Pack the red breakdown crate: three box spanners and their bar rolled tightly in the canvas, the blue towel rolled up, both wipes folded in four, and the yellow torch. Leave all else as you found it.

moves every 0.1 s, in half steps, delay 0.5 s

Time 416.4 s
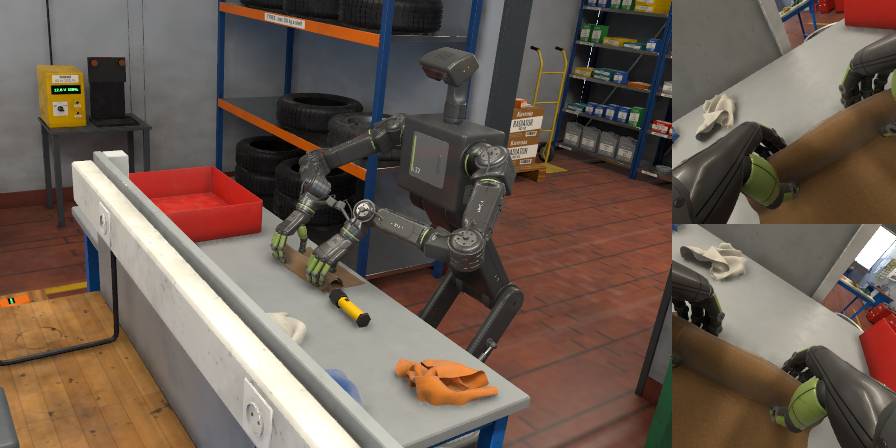C521 R487703700509599486419499442041t515522624i521579625m504576625r488573622l473575609e497660798 L510702669490599514581500558042t516480624i521424625m504422625r487424622l472425609e600660636

Lt501477495
Ri499483498r500499500l500499500
Rr500499500l500499500 Ll500501500
Lt501477494
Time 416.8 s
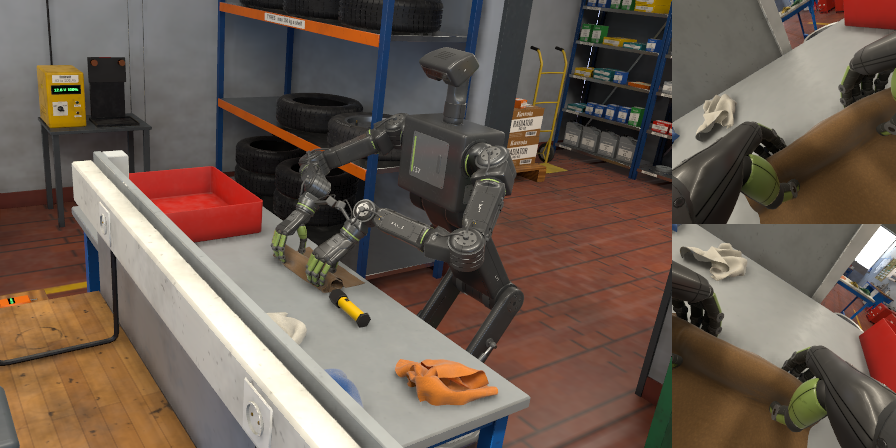C521 R487703700509599486419499442038t515523624i522580625m504572625r488571622l473573609e497660798 L510702669490599514582500558041t516480624i521424625m504423625r487424622l472427609e600660636

Ri499482497m500496499r500499500l500499500 Li500514498m500508499
hold
hold
Lt501476494i500514497l500501500
Rt502519495l500499500
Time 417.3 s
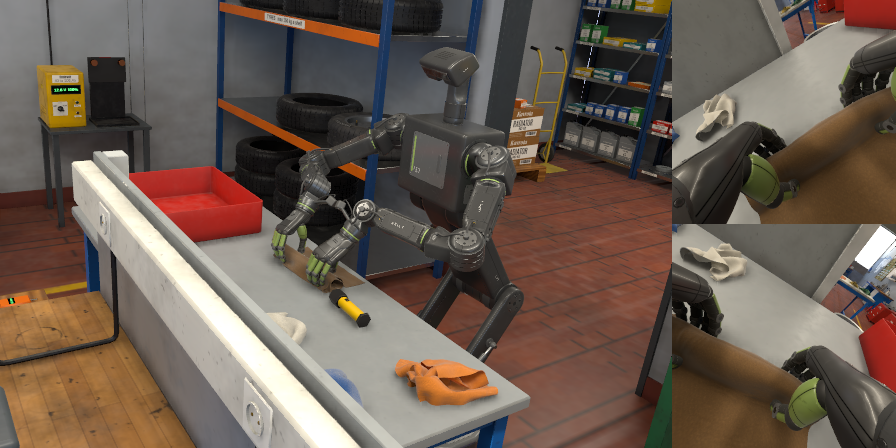C521 R487703700509599486419499442035t515526624i522580626m504572624r488570622l472572609e497659798 L510702669490599514581500558041t516479624i521424625m504423625r487425622l472427609e600660636

hold
hold
hold
hold
